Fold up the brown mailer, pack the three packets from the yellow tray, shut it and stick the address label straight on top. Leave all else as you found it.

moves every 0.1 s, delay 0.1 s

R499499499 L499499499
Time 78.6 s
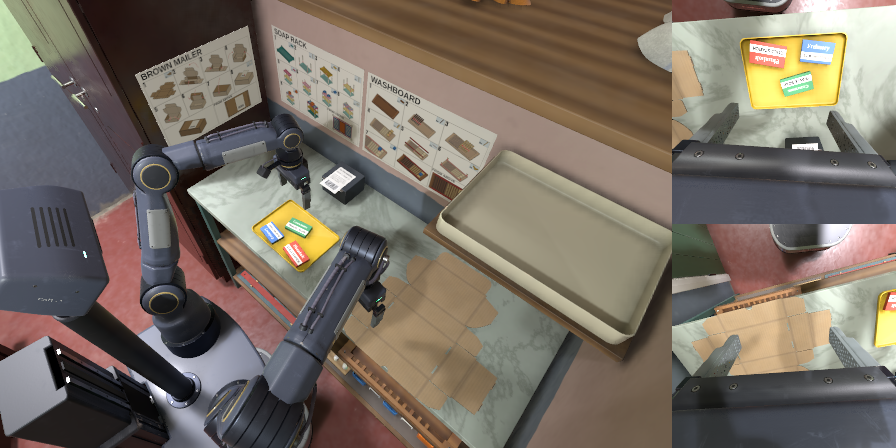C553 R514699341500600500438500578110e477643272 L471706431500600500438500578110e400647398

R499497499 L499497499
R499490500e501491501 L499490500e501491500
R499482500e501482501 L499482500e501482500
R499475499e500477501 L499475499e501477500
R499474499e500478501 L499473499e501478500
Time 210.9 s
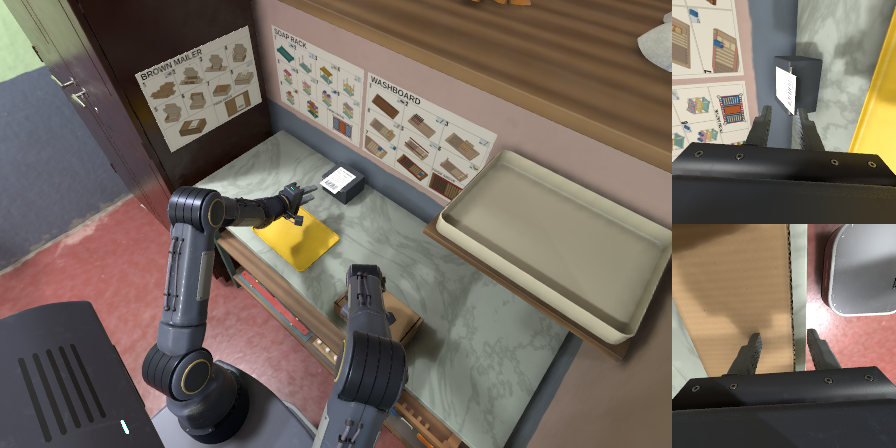C553 R519747352500600501433501425056e515641288 L483732463564534569475594477030e427654373

R500491498
R502481500500500500500
R513475506503500498500
R526476512506500495500
R536478516507500493500
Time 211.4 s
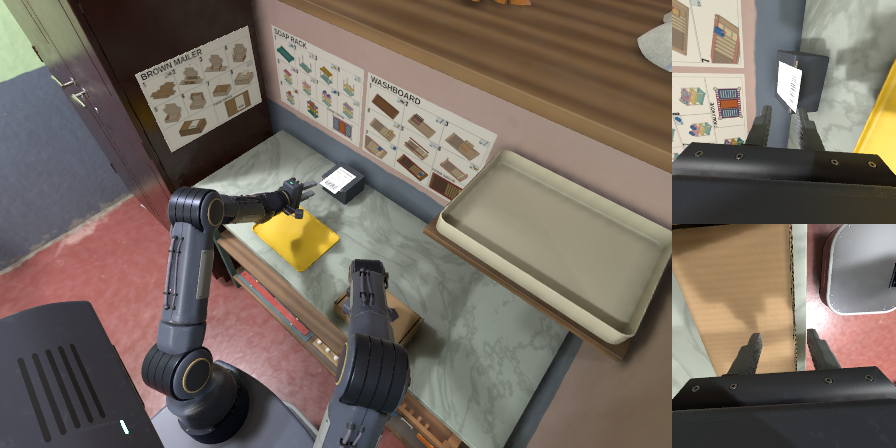C553 R522740353502600503434504425056e515638285 L483732463564534569477594475030e427654374

R540478518508500493500
R540478519508500493500
R539479517508500493500
R524486511505500495500
R509495503
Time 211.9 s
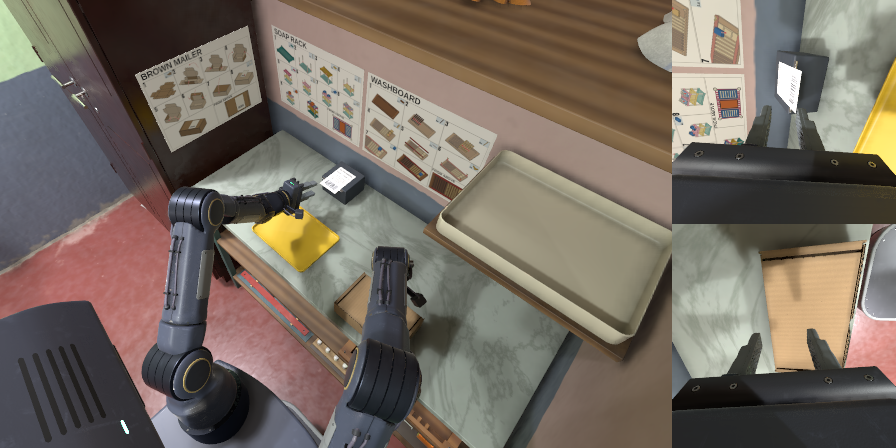C553 R542729363515598516435522427056e519639283 L483732463564534569477594475030e427654374

hold
R499500499501500500500
hold
R500499498
hold
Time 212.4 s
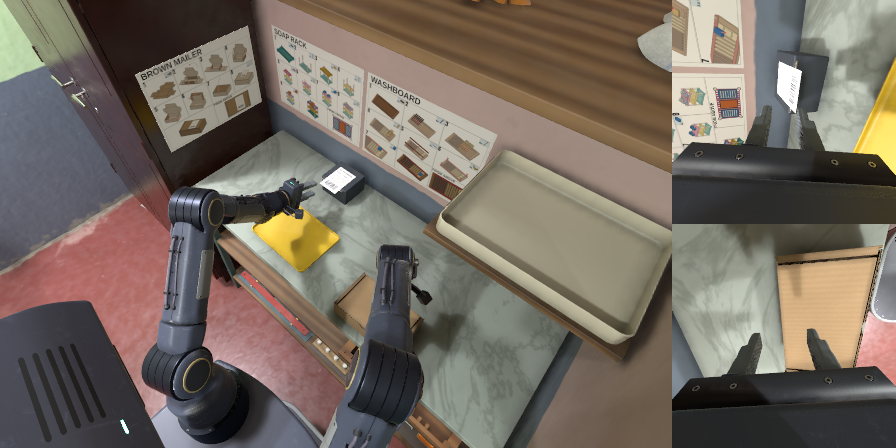C553 R543728364515597517435523427056e518638283 L483732463564534569477594475030e427654374

hold
L501498498
R500499498 L502498497
hold
hold
hold
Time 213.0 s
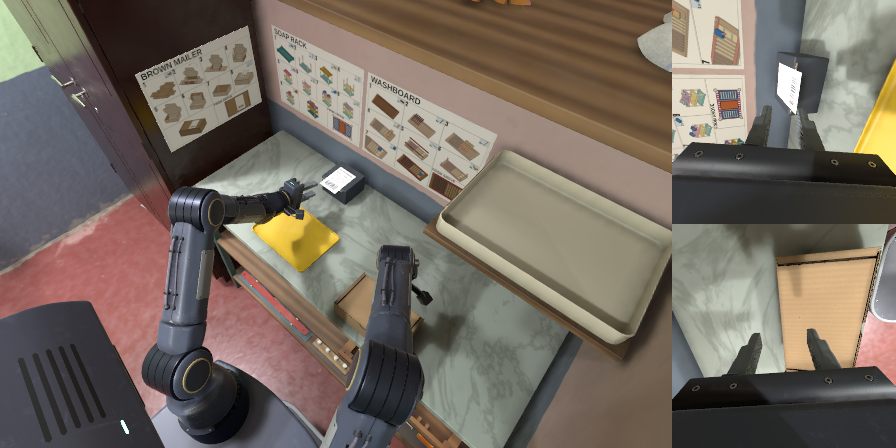C553 R543728363515597517435523427056e519638283 L484732463564534569477594475030e427653373

L508509507504500496500
L516520514508500493500
L519524518509500492500e520543522
L518518517509500492500e518541518
R500499498 L516512514506500494500
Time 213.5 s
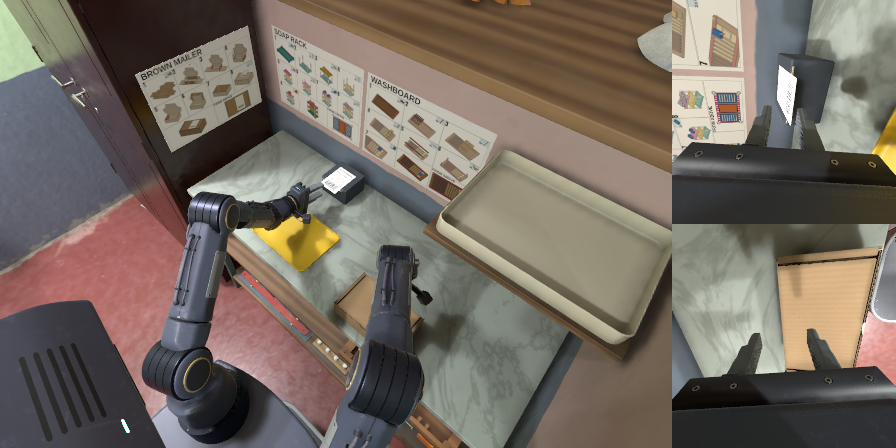C553 R543728363515597517435523427056e518638283 L491741470567519572487598486030e434669381

L512506511503500497500
L511502510502500499500
L509501509
L506500505
hold
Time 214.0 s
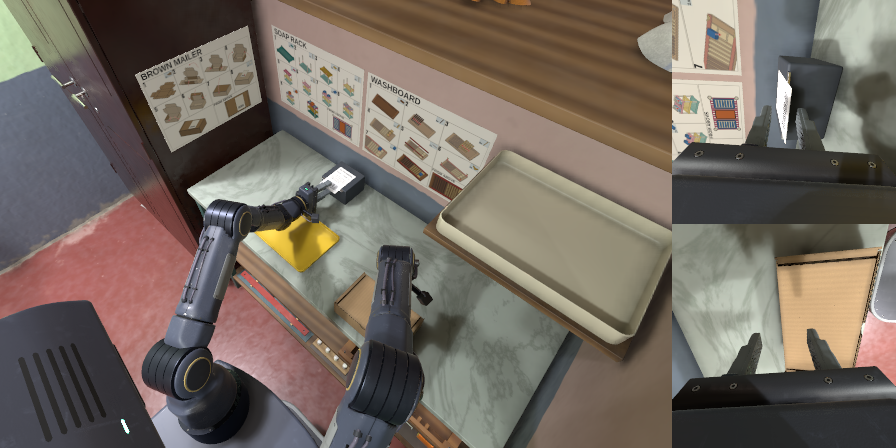C553 R543728363515597517435523427056e519638283 L496743476568515572490599490030e437676384

hold
L500498499500499499470
hold
L500499498500500500500
L500499498
hold
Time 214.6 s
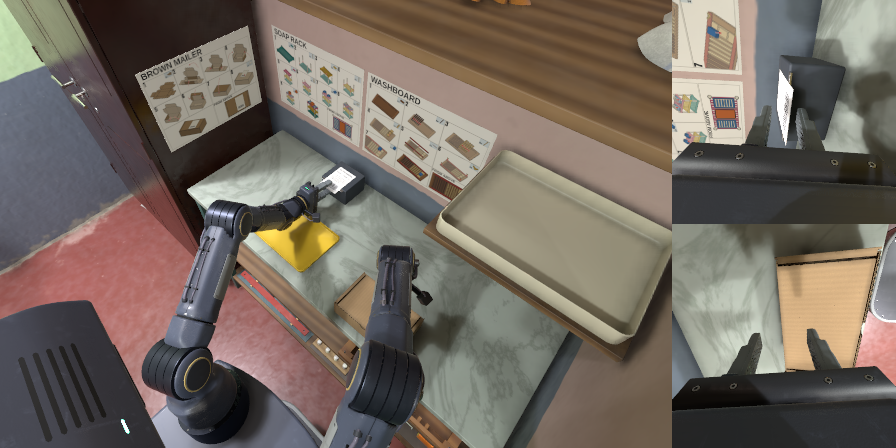C553 R543728363515597517435523427056e519638283 L496743475568514572490599489021e437676384

hold
hold
hold
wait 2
R501500499500501500460 L496496495502500499500
R502500499499502500460 L492492490503500497500
